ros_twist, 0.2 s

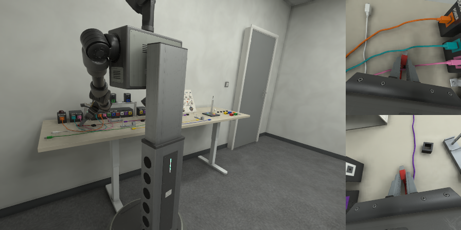R 513 -476 18, 1 -63 -78, -100 -2 0, 15. L 632 177 17, 25 57 -78, 92 -40 0, 15. Base. Camera -709 565 429, 67 -70 -23, -71 -70 6

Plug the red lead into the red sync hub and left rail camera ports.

right_twist: {linear: {x: 0.000, y: 0.000, z: 0.000}, angular: {x: 0.00, y: 0.00, z: 0.00}}
right_gripper: {position: 0.000}
left_twist: {linear: {x: 0.000, y: 0.000, z: 0.000}, angular: {x: 0.00, y: 0.00, z: 0.00}}
left_gripper: {position: 0.000}
cmd_vel: {linear: {x: 0.000, y: 0.000}, angular: {z: 0.00}}
